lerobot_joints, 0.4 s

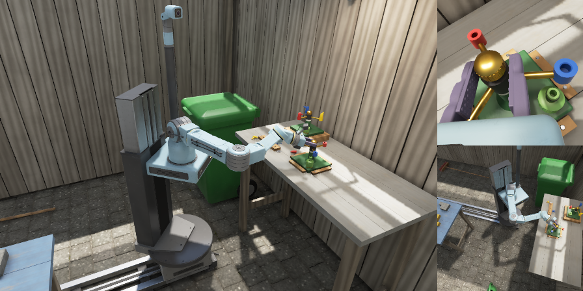R joints 34 90 89 106 36 -70 101, 734 147 129, 94 23 -27, 24 -97 0, 35. Torso joints 526. Base. Camera 655 -1247 832, -26 84 -48, 96 30 0
{"j1.pos": 33.8, "j2.pos": 90.0, "j3.pos": 88.7, "j4.pos": 106.0, "j5.pos": 36.1, "j6.pos": -69.5, "j7.pos": 101.3, "grip.pos": 48, "t1.pos": 526.1, "forward.pos": 0.0, "left.pos": 0.0, "turn_left.pos": 0.0}

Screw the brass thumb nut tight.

{"j1.pos": 31.1, "j2.pos": 89.4, "j3.pos": 88.2, "j4.pos": 99.7, "j5.pos": 35.5, "j6.pos": -65.3, "j7.pos": 99.3, "grip.pos": 47, "t1.pos": 526.1, "forward.pos": 0.0, "left.pos": 0.0, "turn_left.pos": 0.0}
